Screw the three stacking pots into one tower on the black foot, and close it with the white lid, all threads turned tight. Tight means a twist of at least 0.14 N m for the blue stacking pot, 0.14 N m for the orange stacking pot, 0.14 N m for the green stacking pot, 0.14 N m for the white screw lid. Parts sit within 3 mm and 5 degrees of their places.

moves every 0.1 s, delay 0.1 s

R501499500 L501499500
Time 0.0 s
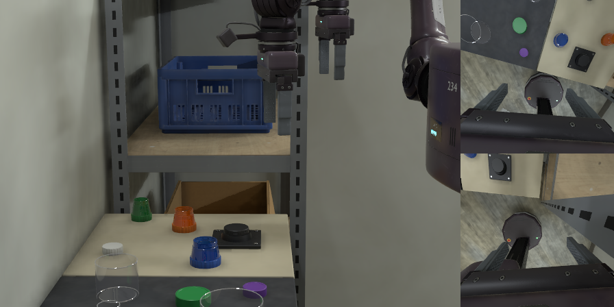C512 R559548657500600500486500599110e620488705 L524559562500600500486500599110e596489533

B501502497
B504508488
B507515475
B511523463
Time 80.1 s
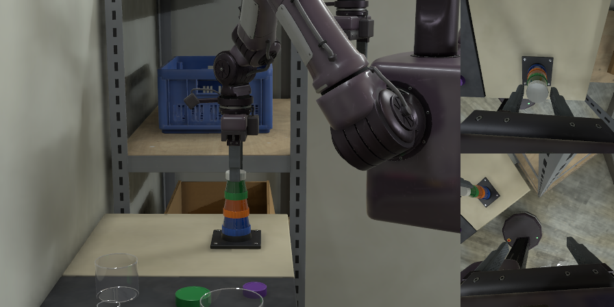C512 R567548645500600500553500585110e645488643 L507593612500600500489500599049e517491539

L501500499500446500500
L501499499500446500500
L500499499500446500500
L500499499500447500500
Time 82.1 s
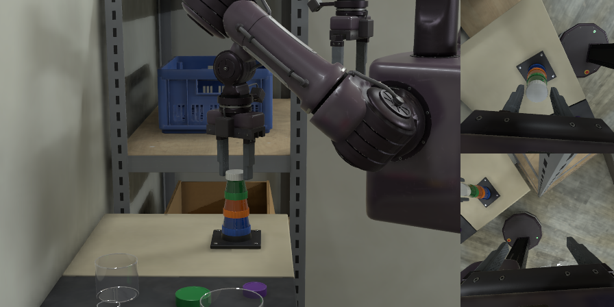C512 R567548645500600500553500585110e645488643 L507593612500600499590499457049e502505539

L500499498500446500500e499500500
L500499498500446500500e499501500
L501500499500446500500
L501500499500448500500e494508501
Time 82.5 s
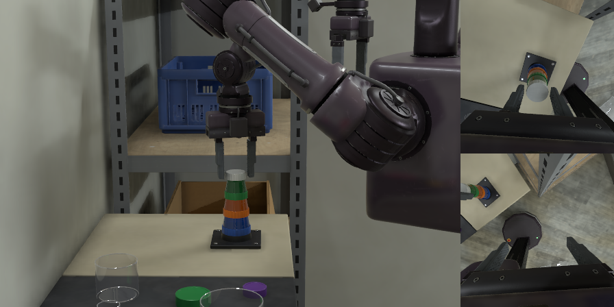C512 R568548645500600500553500585110e645488643 L507593612501600500593500538049e500506539

L500499499500454501500e500500500
L500499499500464501480
L501499499500480500500e499501500
L500499499501493500500
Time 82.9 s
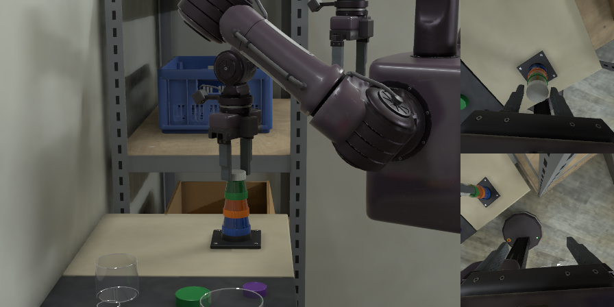C512 R567548645500600500553500585110e645488643 L507592612500600500560500580043e500507539

L500500498
hold
hold
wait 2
L500500498500515500500
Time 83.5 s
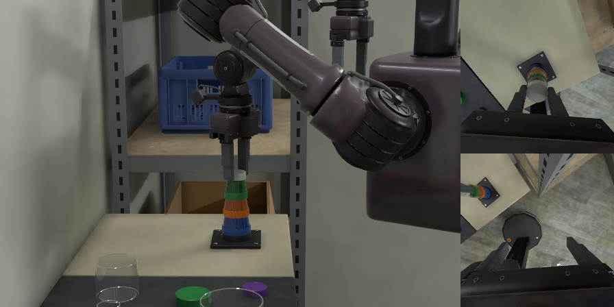C512 R567548645500600500553500585110e645488643 L507592612500600500559500580039e500507538

L500500498500531500500
L501500498499542500500e509490503
L501500498499548500500
L501500498500551500500e510489502
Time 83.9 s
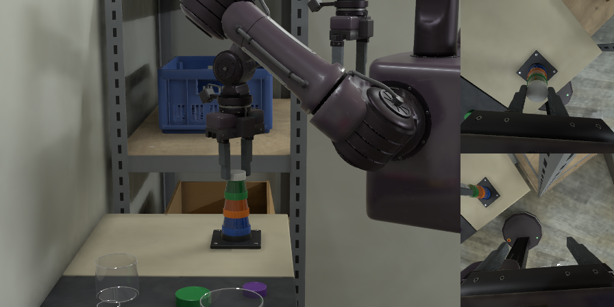C512 R567548645500600500553500585110e645488643 L507592612500600500591500542039e503503538

L500500498500552500500
L501500498500553500500
L501500498500553500500e513489502
L501500498500553500500
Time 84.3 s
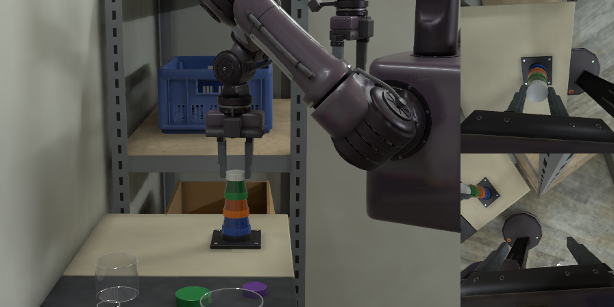C512 R567548645500600500553500585110e645488644 L507593612500600500593500464039e508498538

L501500498500552500500
L501500498499552499500e514490504
L501500498499553499500
L501500498500553500500
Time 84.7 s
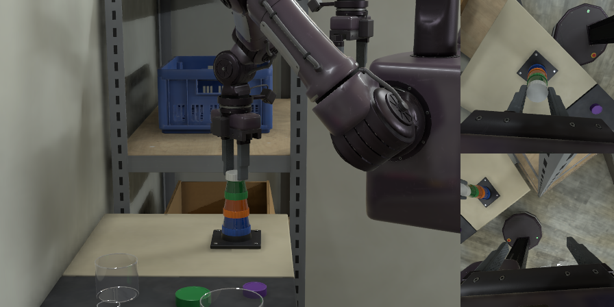C512 R567548645500600500553500585110e645488643 L507593612500600500538500408039e513493539

L501500498500552500500
L501500498499552500500e505497504
L501500498499552500500e500501503
L501500498499552500500e499501502
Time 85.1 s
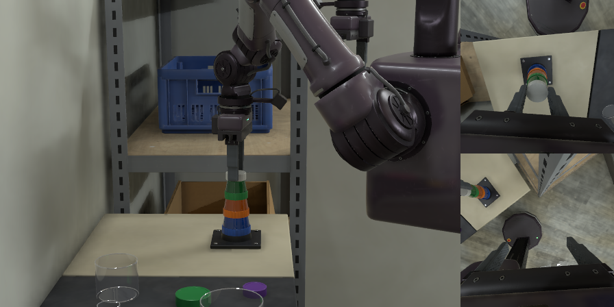C512 R567548646500600500553500585110e645488643 L507593612500600500460500409039e516492539

L501500498499552500500e500501502
L501500498500552500500e500501502
L500500498500553500500e500501502
L500500498499553500500e500501502
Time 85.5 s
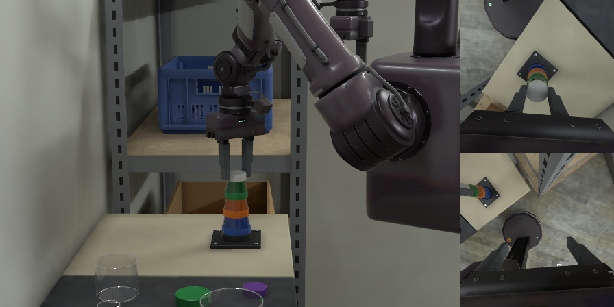C512 R567548645500600500553500585110e645488643 L507593612500600500406500466039e516492539

L500500498500552501500e499501502
L500500498500552500500e499500501
L500500498500552500500e500500502
L501500498500552501500e500501501
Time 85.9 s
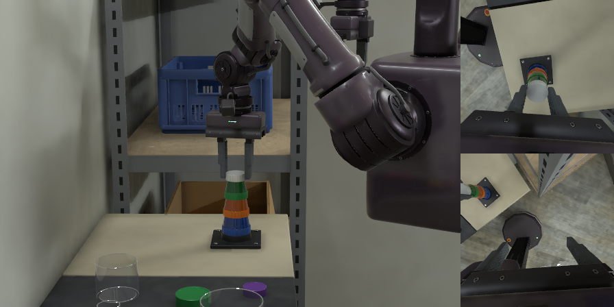C512 R567548645500600500553500585110e645488643 L507593612500600500410500544039e516492539

L500500498500553500500e499502501
L500500498500553500500e501500502
L500500498500552500500e500500502
L500500498500552500500
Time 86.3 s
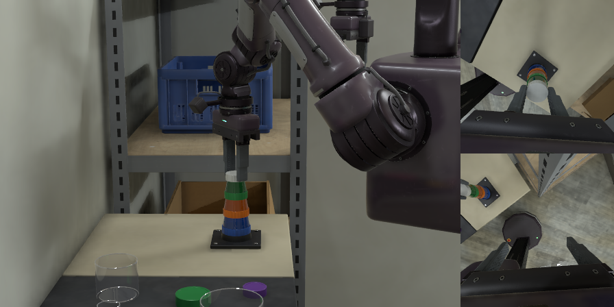C512 R567548645500600500553500585110e645488643 L507593612500600500470500595039e516491539

L500500498500552500500
L501500498500549500500
L501500498500543500500
L501500499500532500500
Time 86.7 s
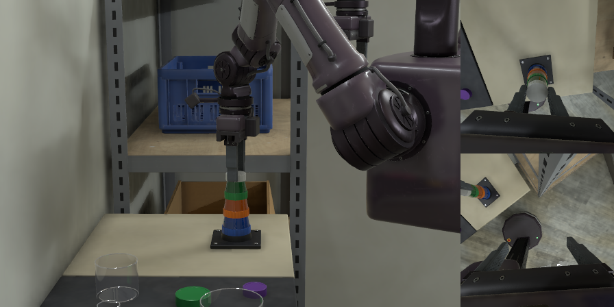C512 R568548645500600500553500585110e645488643 L507593612500600500543500590039e522488540

L501500499500520499500e515494506
L501500498500511499500
hold
hold
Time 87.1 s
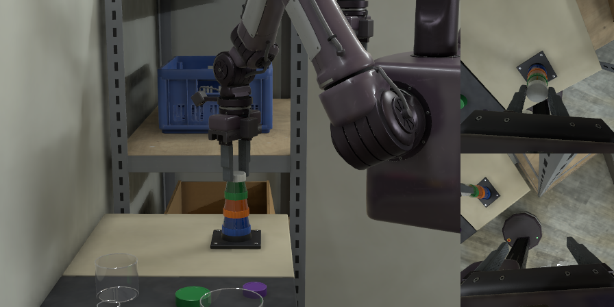C512 R568548645500600500553500585110e645488643 L507593612500600500564500577039e526487542

hold
L500500498500502500521
hold
hold
hold
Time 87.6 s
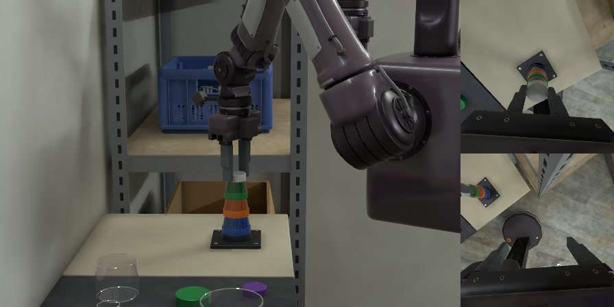C512 R568548645500600500553500585110e645488643 L507593612501600500565500576050e526487541

hold
hold
L502498499501499500520
L507494496501493500500
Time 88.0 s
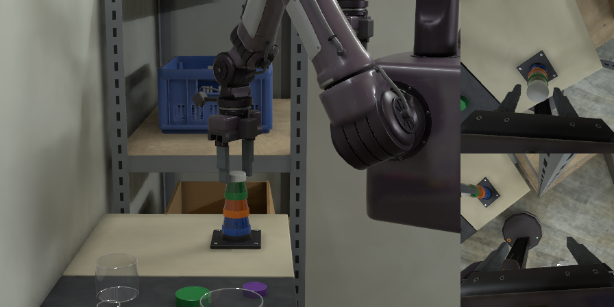C512 R567548645500600500553500585110e645488643 L507593612501600500565500576074e526487541

L513488491500486501500
L521475485500474501500
L528463482500464500500e493497469
L528460482500459499500e480504470
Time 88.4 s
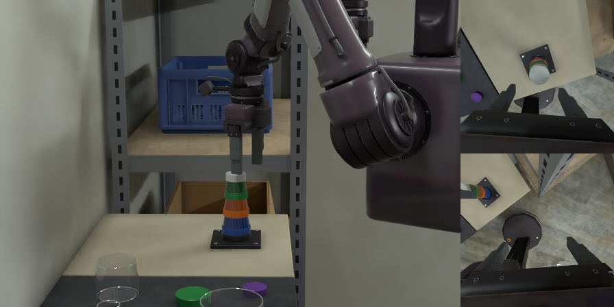C512 R568548645500600500553500585110e645488643 L516583607499600500532500595080e525484531

L524464484499460499500e484505478
L517477488499470500500
L512490493499481500500
L506496496500491500500
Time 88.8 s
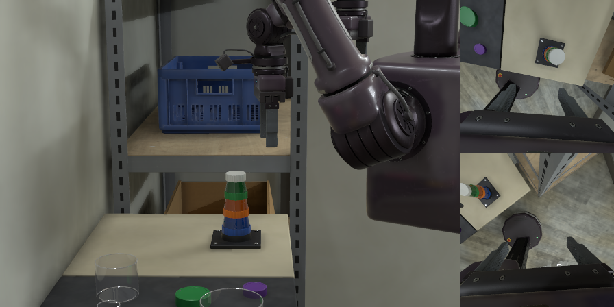C512 R567548645500600500553500585110e644488643 L524572602500600500486500599080e521485524

L502499498500497500500
hold
hold
hold
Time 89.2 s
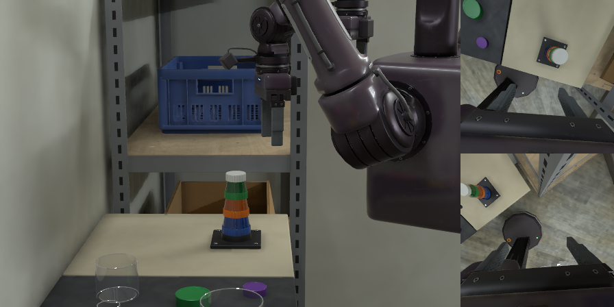C512 R567548645500600500553500585110e645488643 L524572601499600500483500599080e521485523

hold
hold
hold
hold
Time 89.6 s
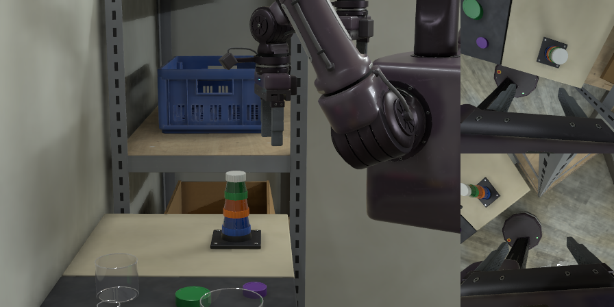C512 R567548645500600500553500585110e645488643 L524572601500600500484500599080e521485523

hold
hold
